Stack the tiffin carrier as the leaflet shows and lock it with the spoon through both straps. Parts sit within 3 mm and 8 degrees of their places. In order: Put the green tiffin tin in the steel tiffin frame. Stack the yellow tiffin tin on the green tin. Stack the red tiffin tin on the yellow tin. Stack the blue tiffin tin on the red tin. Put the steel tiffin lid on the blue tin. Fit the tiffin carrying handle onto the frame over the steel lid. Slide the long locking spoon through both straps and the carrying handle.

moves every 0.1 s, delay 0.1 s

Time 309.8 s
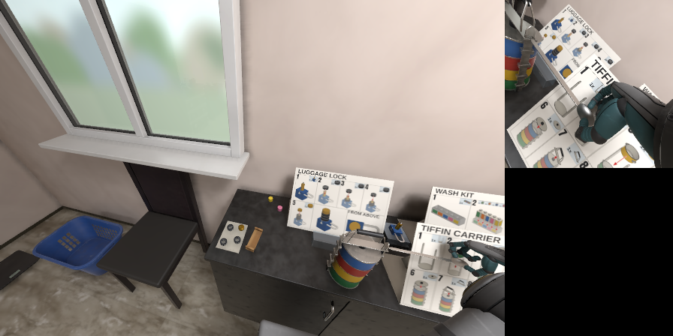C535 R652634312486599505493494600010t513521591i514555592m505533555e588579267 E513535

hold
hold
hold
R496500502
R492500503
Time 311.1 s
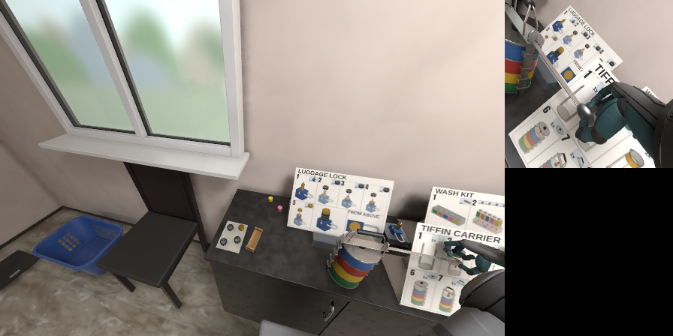C535 R648634313486599505493494600010t513521591i514555592m505533555e585575268 E513535

hold
R487500503
R473499507
R461499510
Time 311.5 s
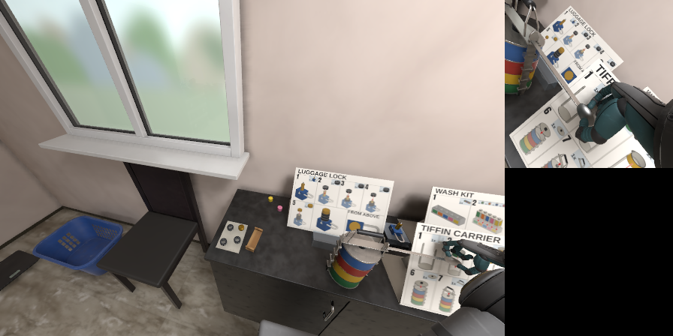C535 R644634314486599505493494600010t513521591i514555592m505533555e582572267 E513535

R457499511
R456500511
R457499511
R460499510
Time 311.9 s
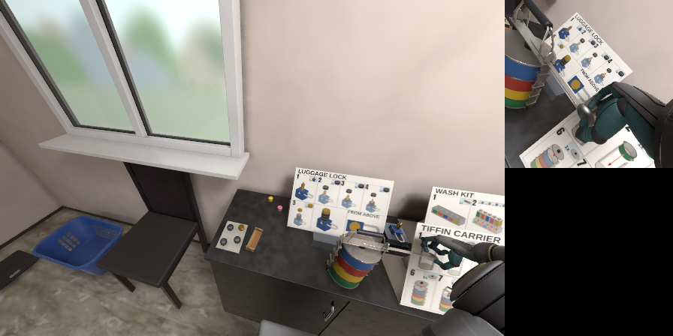C535 R630634318486599505493494600010t513521591i514555592m505533555e571564266 E513535

R467499509
R478500506
R489500503
hold
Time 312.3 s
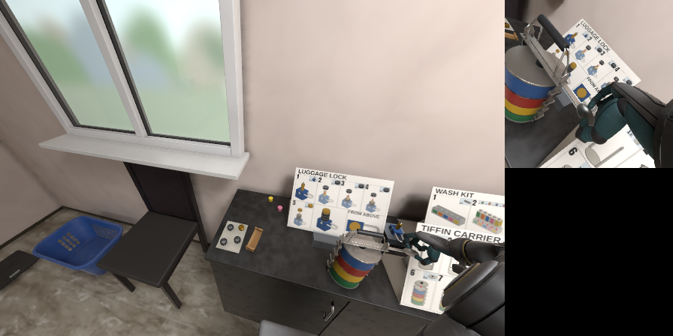C535 R621634320486599505493494600010t513521591i514555592m505533555e565561264 E513535

R500499501
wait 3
R498500501
R496500502
R494500503
